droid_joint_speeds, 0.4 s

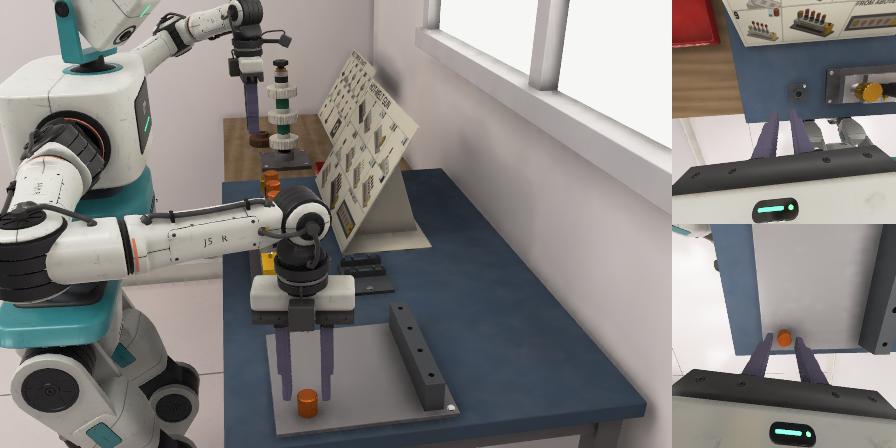R joints 123 89 -123 103 90 -90 -66, 373 -501 42, 0 -1 -100, 98 -18 0, 41. L joints 113 66 -88 121 -70 105 -119, 353 284 180, 0 0 -100, 7 -100 0, 21. Torso joints 332. Base. Camera 294 -1216 627, 15 89 -43, 99 -17 -1

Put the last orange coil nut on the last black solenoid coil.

[-0.10, -0.01, -0.05, -0.01, -0.03, 0.14, 0.01, 0.99, 0.00, 0.00, 0.00, 0.00, 0.00, 0.00, 0.00, 0.84, 0.000, 0.000, 0.000, 0.000]
